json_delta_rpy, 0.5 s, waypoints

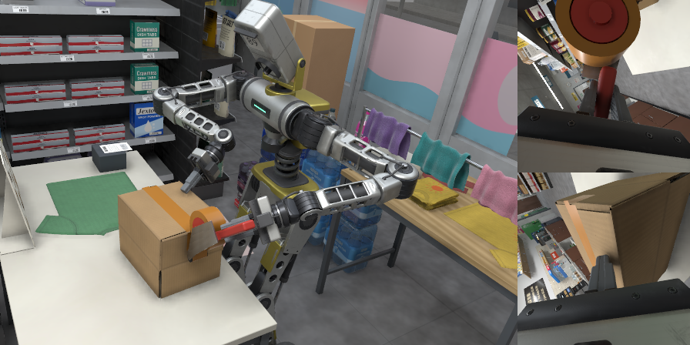R 404 81 217, 77 32 -55, -56 -7 -82, 0. L 441 415 282, 89 -29 -35, -8 66 -75, 22. Base. Camera 942 1235 956, -51 -73 -46, -85 52 12

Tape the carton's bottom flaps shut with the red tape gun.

{"right": {"position": {"x": -0.2, "y": 0.6, "z": -4.7}, "rotation": {"roll": -0.2, "pitch": 1.1, "yaw": 0.4}}, "left": {"position": {"x": 3.8, "y": -23.8, "z": 17.6}, "rotation": {"roll": 6.1, "pitch": 0.4, "yaw": -0.1}, "grip": 0.00}, "base": {"forward": 0.3, "left": 0.0, "turn_left": 0.0}}
